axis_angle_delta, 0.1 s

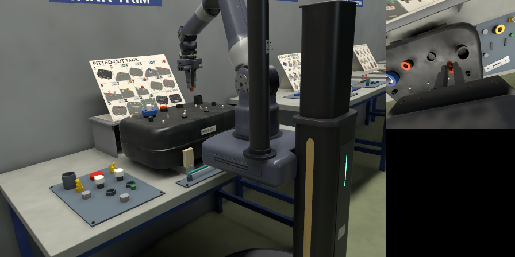R 505 -117 278, 0 -1 -100, 0 -100 1, 17. Base. Camera -521 791 447, 73 -64 -26, -67 -74 -7

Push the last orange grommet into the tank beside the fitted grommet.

position: 1.3 4.6 -1.1; rotation: 0.97 -0.23 0.05 0.3; gripper: 0.0
base: 0.0 0.0 0.0
